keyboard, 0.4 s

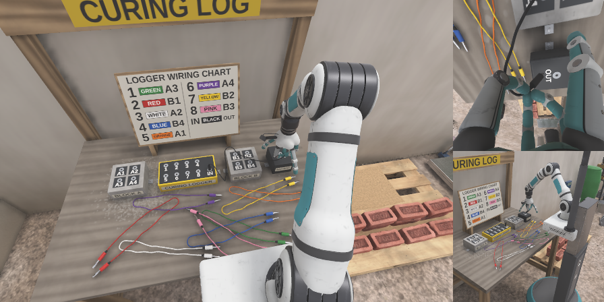R 256 749 605, 8 100 -5, 80 -3 60, 2, tips 0 -10 133, 95 -31 142, 7 9 132, -4 3 134, -95 -31 142. Base. Camera 896, 0 76 64, 100 0 0

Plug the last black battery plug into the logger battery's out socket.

> d12 r1 w27 k2 q32 l4 x2 thumb 0 3 -2 index -4 2 3 middle -2 -2 -2 ring 2 -3 -2 little 4 1 2
